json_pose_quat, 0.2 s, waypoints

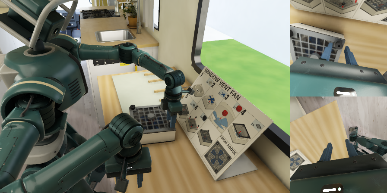R 294 -397 1028, 0 2 -100, -100 2 0, 43. L 503 -97 968, 0 -1 -100, 2 -100 1, 39. Base. Camera 281 -722 1543, 14 81 -56, 99 -17 0
{"right": {"position": [0.294, -0.397, 1.028], "rotation": [0.007, -0.701, 0.713, 0.007], "gripper": 0.043}, "left": {"position": [0.503, -0.097, 0.968], "rotation": [0.005, 1.000, 0.008, 0.002], "gripper": 0.039}, "base": [0.000, 0.000, 0.000]}

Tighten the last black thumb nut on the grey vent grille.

{"left": {"position": [0.485, -0.082, 1.004], "rotation": [0.000, 1.000, 0.008, -0.001], "gripper": 0.070}}
